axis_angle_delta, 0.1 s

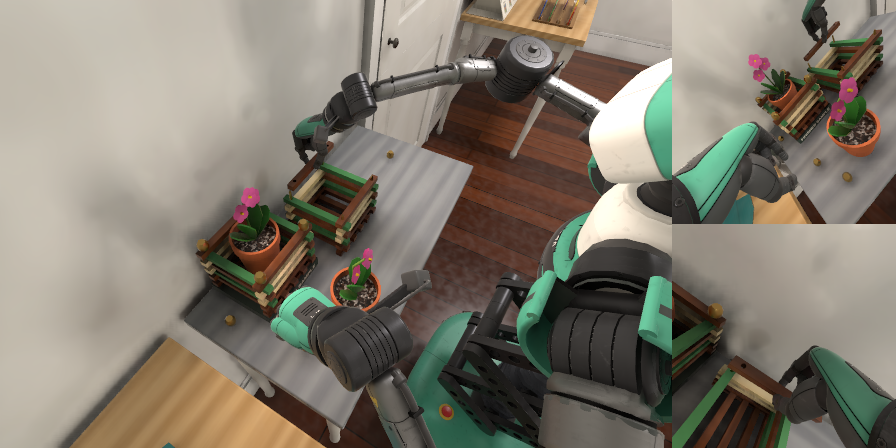R 654 66 970, 1 0 -100, 99 11 1, 3, tips 15 34 124, 16 59 125, 7 45 62, -10 42 56, -22 42 51. L 381 380 1002, 0 0 -100, -98 17 0, 11, tips 15 -28 124, 15 -66 126, 6 -43 74, -10 -40 66, -21 -39 60. Base. Camera 242 513 1514, 37 -49 -79, -80 -60 0

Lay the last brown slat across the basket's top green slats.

right position: 0.8 0.9 -0.2; rotation: -0.07 0.00 -1.00 0.5; gripper: 0.0; thumb: 0.2 1.8 -0.7; index: 0.3 -1.7 -0.7; middle: 0.0 -0.1 0.1; ring: 0.0 0.0 0.0; little: 0.0 0.0 0.0
left position: 0.0 0.0 0.0; gripper: 1.2; thumb: 0.0 -0.1 0.0; index: 0.0 0.1 0.0; middle: 0.0 0.0 0.0; ring: 0.0 0.0 0.0; little: 0.0 0.0 0.0
base: 0.0 0.0 0.0
